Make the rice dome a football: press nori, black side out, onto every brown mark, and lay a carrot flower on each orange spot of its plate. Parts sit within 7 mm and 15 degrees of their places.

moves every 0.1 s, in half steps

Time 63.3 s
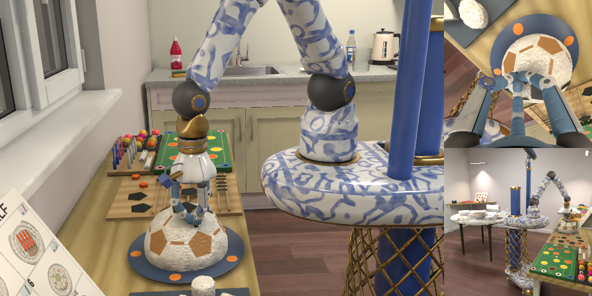C518 R480606459499600502453498588001t500492646i509503646m493503647e525479483

hold
R500500500
R501498498
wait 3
Rt500501499m503499498
Rt500497500i500501499m499501499
Rt500493501i504504500m495503500
Rt500492501i505504500m493504500
hold
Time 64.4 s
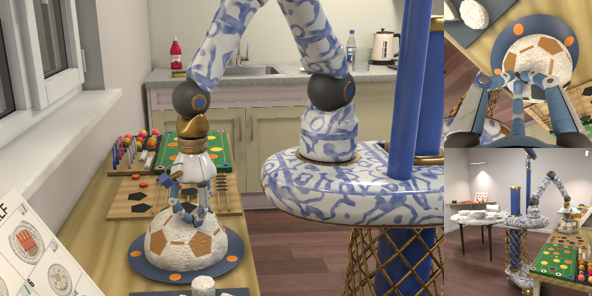C518 R481606459499600502453498588013t500485647i512507646m488507646e526479483

hold
hold
hold
R502494501
R504484502
R506472510498498499500
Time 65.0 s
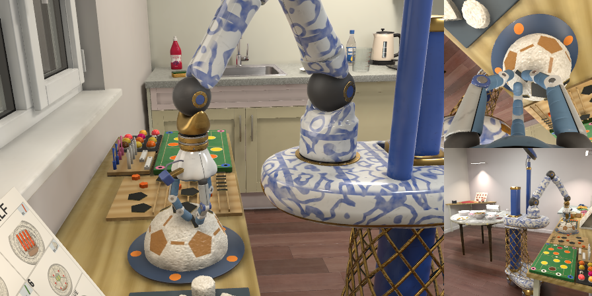C518 R481604459499600501453498588016t500483647i513508646m486508646e527478483

R509464522499496497500
R513464544501488494500
R513468566501478489500
R514476586499470484500
R513484599498466481500
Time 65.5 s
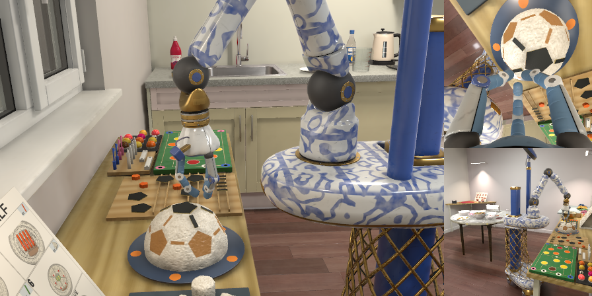C518 R485596475508600501438504579016t500483647i513508646m486508646e531473494

R515494604498462481500
R514502606497460479500
R512508605495460478500
R510514604494462480500
R512520605492462480500
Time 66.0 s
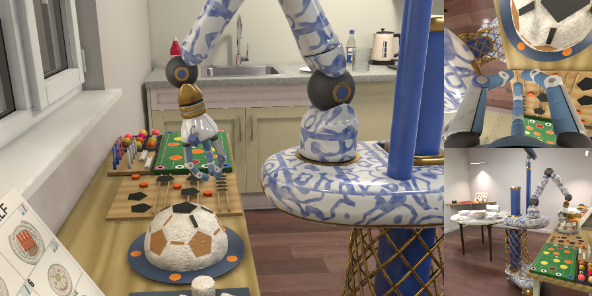C518 R489597502525597501418521553016t500483647i513508646m486508646e526473504

R513524604492462480500
R511530603490462480500
R510534600490462480500
R510540600488462479500
R510546596485462480500
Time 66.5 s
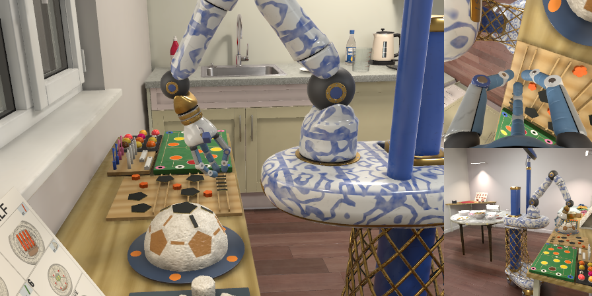C518 R493606528542591501411541520016t500483647i513508646m486508646e512481515

R509552588484466482500
R510554578487470485500
R508554563490478489500
R505550545494486493500
R502542528
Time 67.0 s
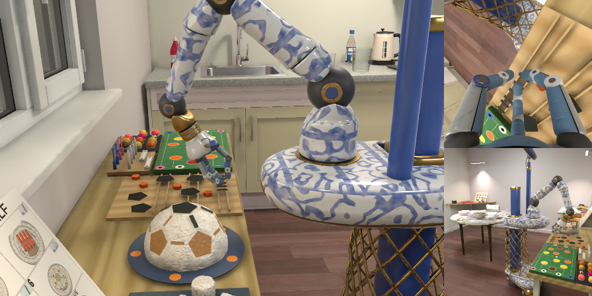C518 R495619545552585502415552497016t500483647i513508646m486508647e499494526

R502532514500498500500
R502520505
hold
hold
hold
hold
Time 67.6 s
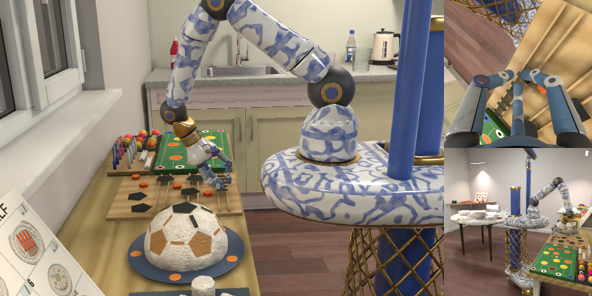C518 R495623546552585502415552497016t500483647i513508646m486508647e497497527

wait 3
R500506500500498500500t500506500i496498500m504498500
R500512500
R500510500t500506500i496498500m505498500
Rt500506500i496498500m505497500
Rt500506500i496498500m504497500
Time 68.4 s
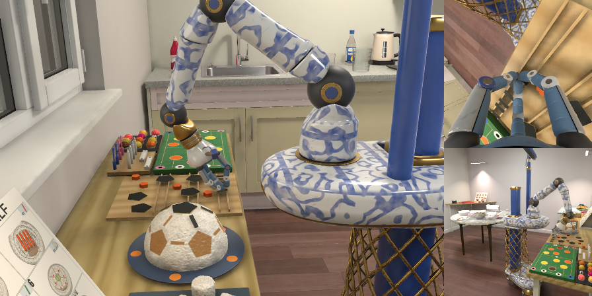C518 R495624546552585502415552496005t500491647i509506647m490506647e496498528

Rt500505500i496497500m505497500
Ri496497500m505497500
R500500500t500504498i497498498m504498498
hold
hold
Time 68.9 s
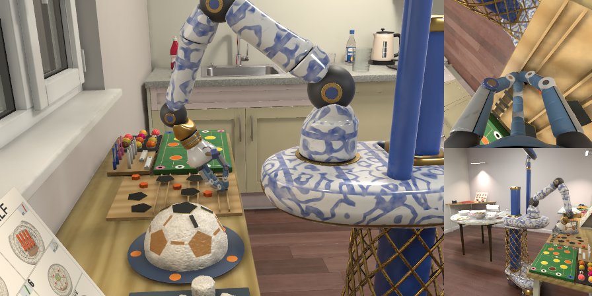C518 R495624546552585502415552496000t500494648i508505647m492505648e496498528

hold
hold
R499488497
R496476494502502501500
R493460481505508503500
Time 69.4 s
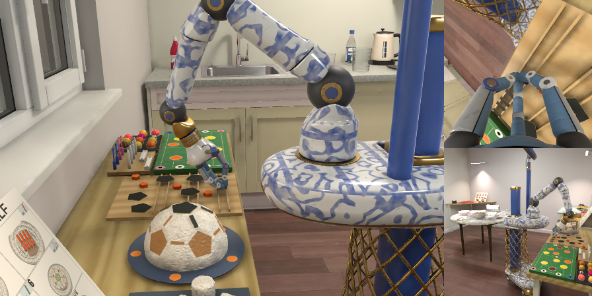C518 R495623546552585503415552496000t500494647i508505647m492505648e497497527

R489452468509516504500
R482446449518532509500
R476446438525548512500
R474448428528558516500
R472452425530562516500
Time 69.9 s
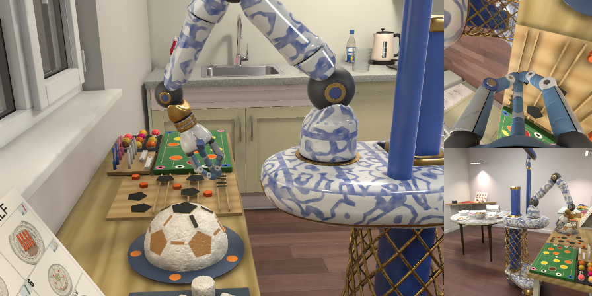C518 R489609532544590503415541533000t500494647i508505647m492505648e506486516

R471456420527564517500
R471462420525566516500
R470466419524568516500
R469468417523568517500
R470472415520568518500
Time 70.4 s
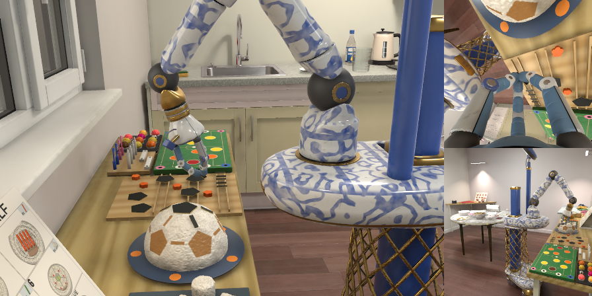C518 R481599511531595503446516582000t500494647i508505647m492505648e515479503

R471476416518570518500
R470480415516570517500
R468484414515570516500
R468488414512570517500
R470492413509572518500
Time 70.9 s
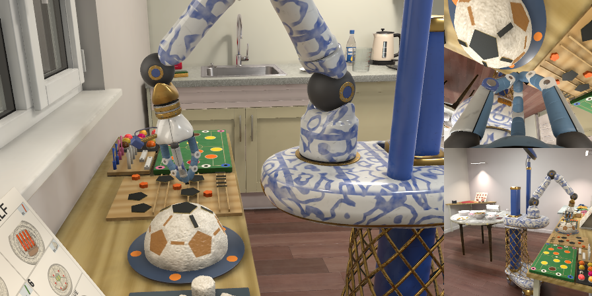C518 R472595489518598502504497600000t500494647i508505647m492505648e522478492

R470496413509572518500
R470502413508570517500
R470512415504566515500
R473520421502560514500
R482528436501542512500
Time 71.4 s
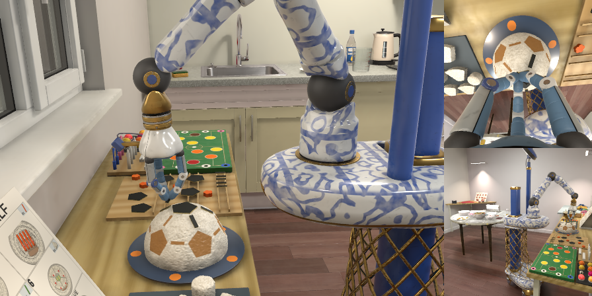C518 R464597467504600502560496580000t500494647i508505647m492505648e524482478

R487534452499524506500
R495532473498510504500
R500526491
R503514499
hold
